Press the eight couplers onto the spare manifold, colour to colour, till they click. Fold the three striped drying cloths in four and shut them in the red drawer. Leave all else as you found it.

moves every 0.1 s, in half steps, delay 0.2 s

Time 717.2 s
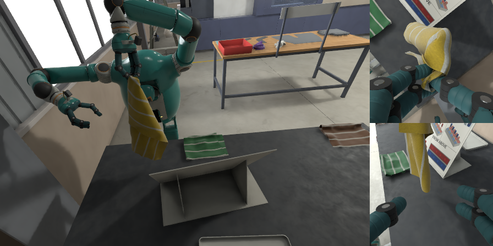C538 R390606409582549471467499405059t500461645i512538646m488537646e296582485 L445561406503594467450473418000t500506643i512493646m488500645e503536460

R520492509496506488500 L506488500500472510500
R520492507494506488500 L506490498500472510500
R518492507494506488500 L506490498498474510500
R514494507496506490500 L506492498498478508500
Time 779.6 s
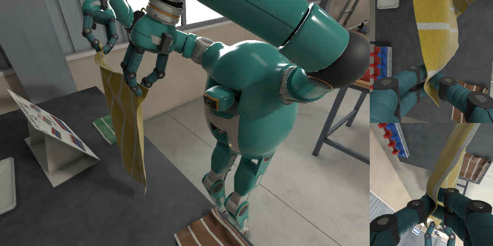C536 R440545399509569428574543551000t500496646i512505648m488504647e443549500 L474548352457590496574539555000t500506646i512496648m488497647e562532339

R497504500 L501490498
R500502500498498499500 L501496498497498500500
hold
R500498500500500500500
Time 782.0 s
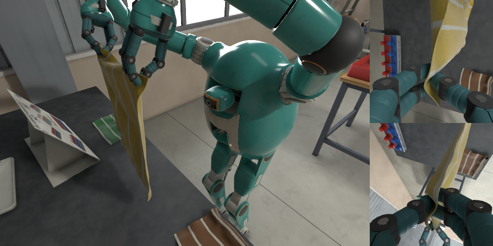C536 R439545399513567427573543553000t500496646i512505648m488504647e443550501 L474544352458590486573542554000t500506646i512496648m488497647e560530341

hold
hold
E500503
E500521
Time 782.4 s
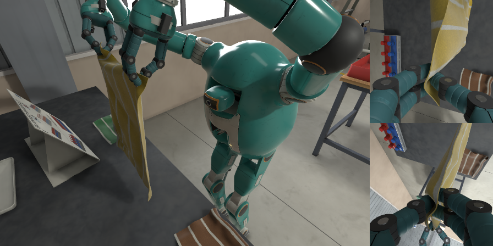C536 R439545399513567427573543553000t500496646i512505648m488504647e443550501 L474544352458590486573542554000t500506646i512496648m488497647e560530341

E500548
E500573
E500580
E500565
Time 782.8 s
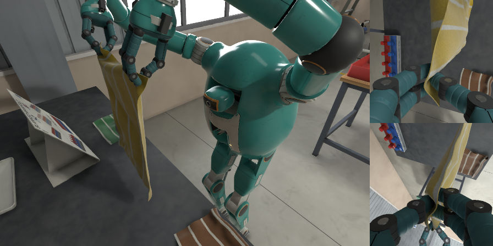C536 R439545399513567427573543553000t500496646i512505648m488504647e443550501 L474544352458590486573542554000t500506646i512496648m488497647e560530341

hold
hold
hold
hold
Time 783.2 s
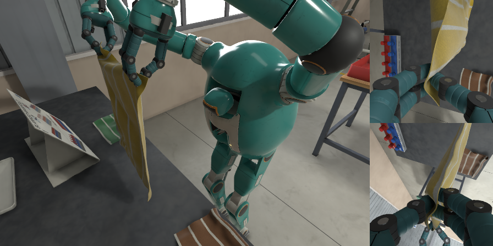C536 R439545399513567427573543553000t500496646i512505648m488504647e443550501 L474544352458590486573542554000t500506646i512496648m488497647e560530341

hold
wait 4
R505506506501500498500 L504502505501500498500
R511510513502500497500 L511504513
R515516521502500497500 L518508520501500496500
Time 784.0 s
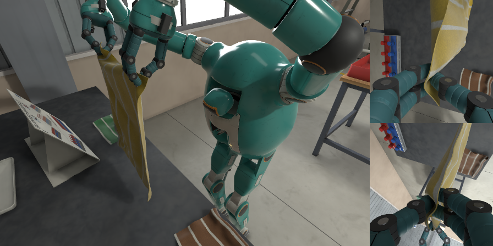C536 R440546400514568428573542553000t500496646i512505648m488504647e443550501 L474545352459590487573542554000t500506646i512496648m488497647e560530341

R520520527504500495500 L522508524502500494500
R521522530505500494500 L523510526503500492500
R521520530505500494500 L523510526503500492500
R523522529504500495500 L524512525502500494500
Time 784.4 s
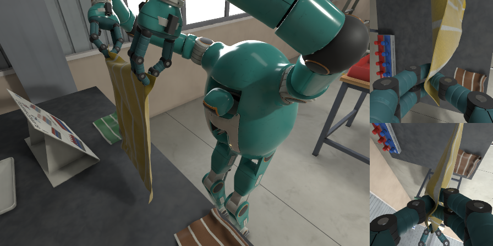C536 R444550405516569429575538554000t500496646i512505648m488504647e443552507 L479546357462592488575538554000t500506646i512496648m488497647e562529341

R524522528504500495500 L526512526502500494500e512492501
R526520526505498494500e506500529 L528512526503500492500
R527518524506498492500 L530514524504500491500
R530516524506500492500 L531516522506500492500
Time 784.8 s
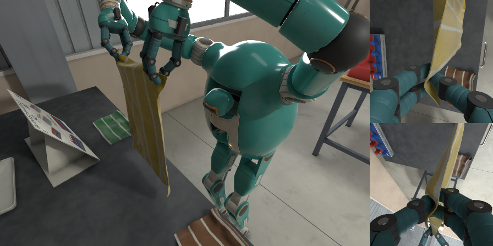C536 R449555411519570431576533555000t500496646i512505648m488504647e443554514 L484549363467594489576534555000t500506646i512496648m488497647e564529341

R531520522506500492500 L529518521506500492500
R531518522506500492500 L531518522507500490500
R528518523507500493500 L529518521506500492500
R523518519507500493500 L523518516506500492500
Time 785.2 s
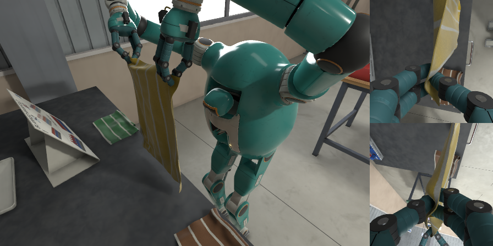C536 R456559416523571434578527556000t500496646i512505648m488504647e445555519 L491553368472596493578526556000t500506646i512496648m488497647e566529339

R516520512505498494500 L516518512506500492500
R502522501 L502522501
R489524492 L489526492500500500500
R479526485 L481528486499500502500
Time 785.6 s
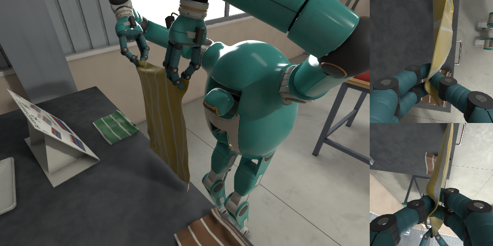C536 R459563419526572436579522557000t500496646i512505648m488504647e445556521 L494557370477597497579521557000t500506646i512496648m488497647e567531338

R474528481499500502500 L477526481499500502500
R472528480e496506492 L474528481499500502500
R474528481498500503500e496508492 L472528480498500503500
R474526481e494512491 L474528481
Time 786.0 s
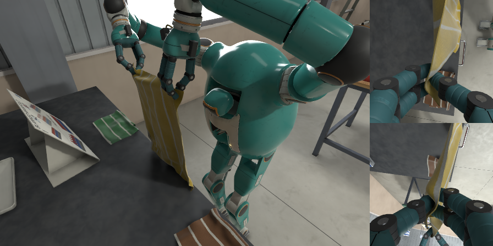C536 R454569415526572436579522557000t500496646i512505648m488504647e444559520 L489563366476597496579522557000t500506646i512496648m488497647e565534337

R474528481498502503500 L474528481498500503500
R474530481 L474530481498500503500
R474530481498500503500 L476530482499500504500
R476528482498500503500 L476528482498500503500
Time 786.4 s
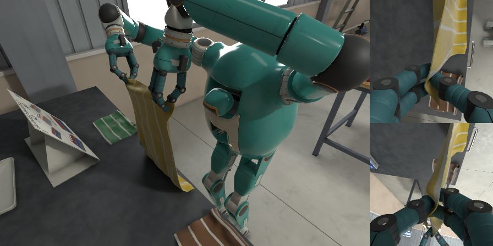C536 R449575411524572435579525557000t500496646i512505648m488504647e442562517 L484570362474596494579525557000t500506646i512496648m488497647e563537335

R476528482496500505500 L476528482498500503500
R476530482 L476530482496500505500e495508496
R474530481498500503500 L476530482
R476530482498502503500 L476528482498500503500
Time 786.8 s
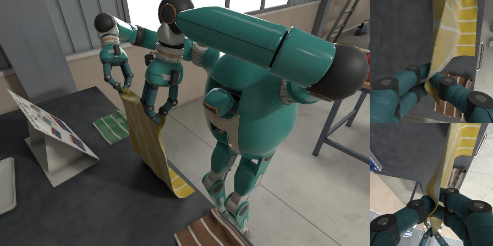C536 R443581407523571434578528557000t500496646i512505648m488504647e441565515 L478576358471596493578528556000t500506646i512496648m488497647e561540334

R477528481496502505500 L476528482498500503500
R476528482e497510490 L476530482496500505500
R476528482498500503500e497510490 L476530482
R476528482496500505500e497514488 L476530482499500504500
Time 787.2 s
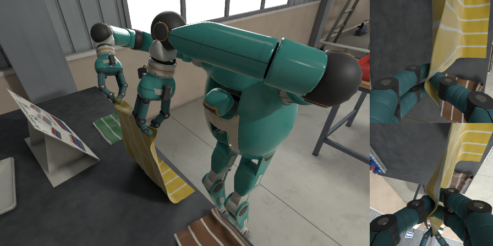C536 R438588403520571432577531556000t500496646i512505648m488504647e440569513 L473582354469595491577531555000t500506646i512496648m488497647e559543334

R474532481498500503500e495518486 L476532482498500503500
R474528481498500503500e495516486 L476530482496500505500
R476532482498500503500e495516486 L476530482496500505500
R477530484496500505500 L477528484496500505500
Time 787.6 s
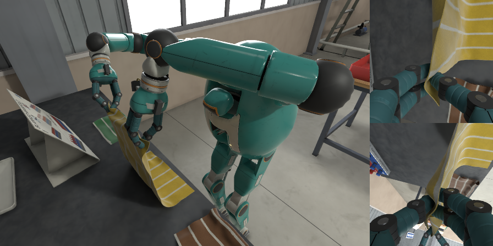C536 R432594399519570431576534555000t500496646i512505648m488504647e439572509 L467589350467594489577534555000t500506646i512496648m488497647e557546333

R476528482496500505500 L477528484496500505500
R476530482496500505500 L477532484496500505500
R476532482496502505500 L476532482498500506500
R477530481496502505500 L476530482496500505500
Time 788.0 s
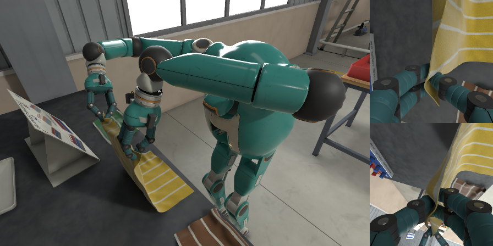C536 R427601395517569430575537555000t500496646i512505648m488504647e438576507 L462596347464592487575537554000t500506646i512496648m488497647e554550332

R476530482496500505500 L476530482496500505500
R477530484495500504500 L477532484
R477530484495500504500 L477532484498500503500
R476530482496500505500 L476530482496498505500
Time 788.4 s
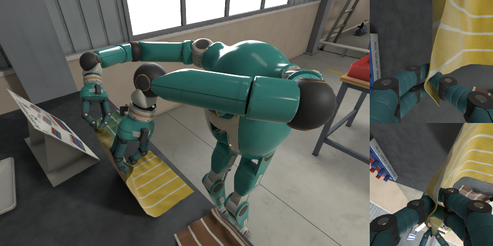C536 R422608391514568428574541553000t500496646i512505648m488504647e437580503 L457602343461591485574541553000t500506646i512496648m488497647e552554332

R476530482 L476530482495498506500
R476530482498502503500 L476530482496500505500
R477530484496502505500e500512483 L477530484496500505500
R482524487496500505500e501508486 L482524487
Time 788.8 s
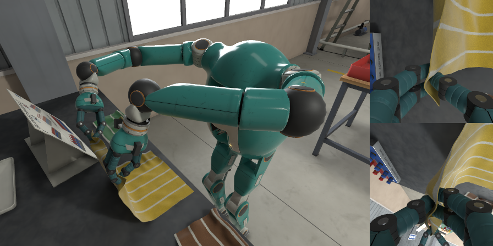C536 R416614387512566426573544552000t500496646i512505648m488504647e437585499 L452609339458589482573544552000t500506646i512496648m488497647e549558332

R487516491 L489516492498500503500
R494512495 L494510495
hold
hold
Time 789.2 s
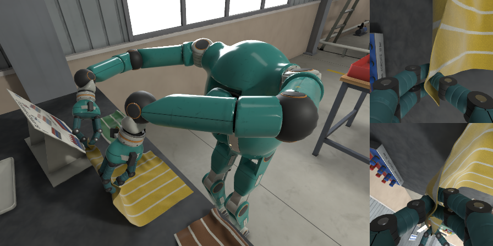C536 R413619385511566425572547552000t500496646i512505648m488504647e437587497 L449613337456588481572547552000t500506646i512496648m488497647e547560332

hold
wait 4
R504504505 L504504505
R509508509502500501500 L510510510
R512514514 L518516516
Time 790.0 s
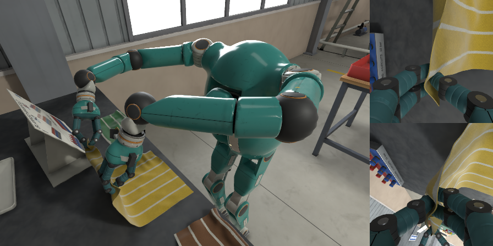C536 R414619386511566425572547552000t500496646i512505648m488504647e437587498 L449613337456588481572547552000t500506646i512496648m488497647e548560332

R516516519502500501500 L522520521
R516520522502502501500 L524522522
R518518520 L524522522
R518518520502500501500 L524522522
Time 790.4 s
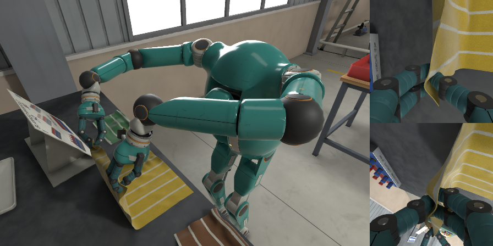C536 R417622389510567426572547552000t500496646i512505648m488504647e437587502 L453617341456588481572547551000t500506646i512496648m488497647e550561331

R518520520503500502500 L525522520501500498500
R519520518 L526522519
R522520518502500501500 L524522518
R522522518 L526524519
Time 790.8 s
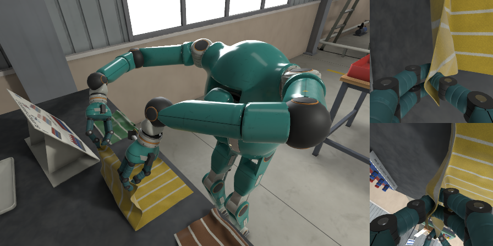C536 R421626393509568427571547552000t500496646i512505648m488504647e438588508 L458622346456588481572547552000t500506646i512496648m488497647e553562329

R522520518502502501500e502494524 L526524519e511500495
R523522519e502492521 L524522518
R522520518 L524520518
R522522518502500501500 L527524517
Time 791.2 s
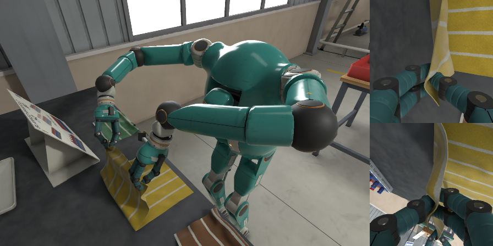C536 R426631397508568427572547552000t500496646i512505648m488504647e439587512 L464627350456588481572547552000t500506646i512496648m488497647e555562328

R522520518 L525524516
R523520516502500501500 L525522516
R523522516 L525522516
R522522518502502501500 L527524517
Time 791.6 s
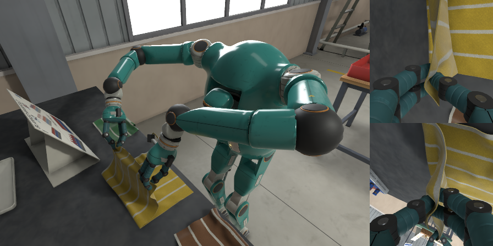C536 R431635401507569428571547552000t500496646i512505648m488504647e440588517 L469632354456588482572547552000t500506646i512496648m488497647e557564326

R522520518 L526524519
R522520518 L524524518
R520522517502500501500 L524524518
R523524516 L525524516
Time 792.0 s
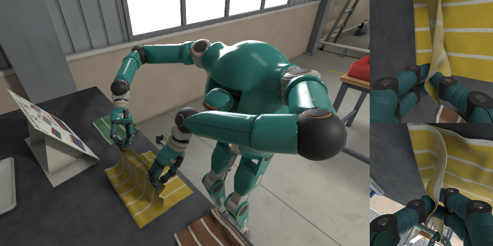C536 R436640405506569428571547552000t500496646i512505648m488504647e441588520 L475637357456588482572547552000t500506646i512496648m488497647e558566325

R523522516502502501500 L525524516
R520522517502502501500 L525526516
R520522517 L524526518
R523524516503500502500 L523524516
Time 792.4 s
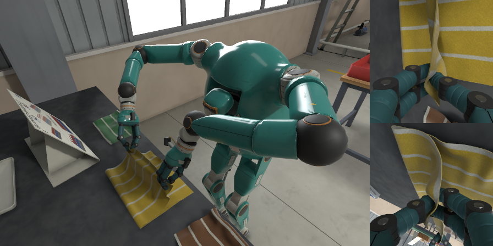C536 R441645408505570429571547552000t500496646i512505648m488504647e442589523 L480643361456588482572547552000t500506646i512496648m488497647e559569325

R521522515 L523524516
R515516513502502501500 L521520512
R512512511 L516514509e499502502
R506506505
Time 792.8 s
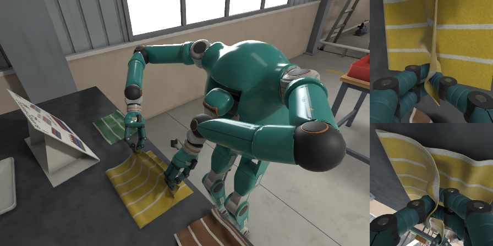C536 R445649412504571430571547552000t500496646i512505648m488504647e443591525 L485648365456588482572547552000t500506646i512496648m488497647e559572324

L502502501
R499502502
hold
hold
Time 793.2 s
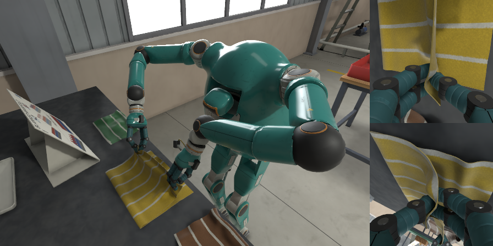C536 R446650412504571430571547552000t500496646i512505648m488504647e443591526 L486649365456588482572546552000t500506646i512496648m488497647e559572324

R503502502 L503502502499500502500
R506508505500502503500 L506508505
R510514507501502506500 L511516508499500504500
R513516509501502506500 L513518512501502506500
R515516511501502506500 L513518512501502506500
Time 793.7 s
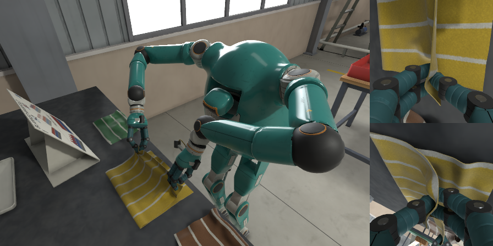C536 R447651413503572430571548551000t500496646i512505648m488504647e443592526 L486650366455587481571548551000t500506646i512496648m488497647e559574324

R515516511501502506500 L515518511501502506500
R515518511501504506500 L515520511501502506500
R515518511502504504500 L513520509501502506500
R511514508502502504500 L511516508
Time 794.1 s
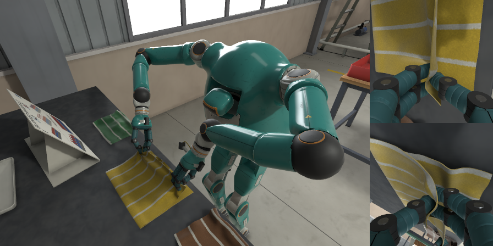C536 R450655415499572431570550551000t500496646i512505648m488504647e444595528 L489654369451585483570550551000t500506646i512496648m488497647e561578323

R508510506 L508510506500502503500
L503504502
L503502500
hold
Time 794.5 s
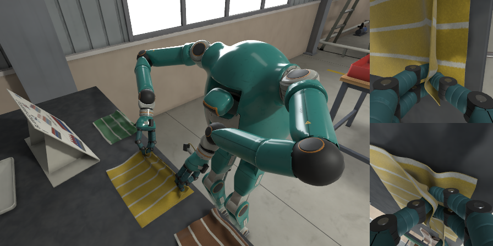C536 R452658417496573431569551550000t500496646i512505648m488504647e445597529 L491657370449584484569552550000t500506646i512496648m488497647e562581323

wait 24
Rt500508495i500493496m500494497 Lt500491494i500507495m500506496
Rt500496498i500504498m500504499 Lt500502498i500496498m500495499
Rt500486499i500512499m500513500 Lt500512499i500487499m500486500
Rt500484500i500514499m500515500 Lt500514500i500485499m500484500
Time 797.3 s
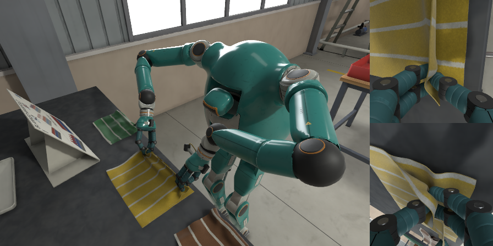C536 R452658417496573431569551550000t500495645i512506647m488504646e445597529 L491657370449584484569552550000t500507645i512495647m488497646e562581323

Rt500486501m500514501 Lt500513500i500487500m500486500
Rt500494500i500506500m500506500 Lt500506500i500493500m500493500
Rt500499500
hold
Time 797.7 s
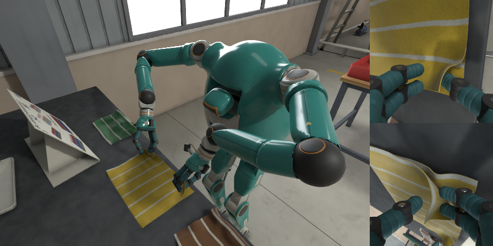C536 R452658417496573431569551550023t500479645i512519646m488519647e445597529 L491657370449584484569552550022t500521645i512481646m488481646e562581323

Lt500499500
Li500501500
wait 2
R505502504503502500500 L505500504502500497500
R510502510505502496500 L508500506505500494500
R517500515507502493500 L514500508506500492500
R519500518510502493500 L519500508508500489500
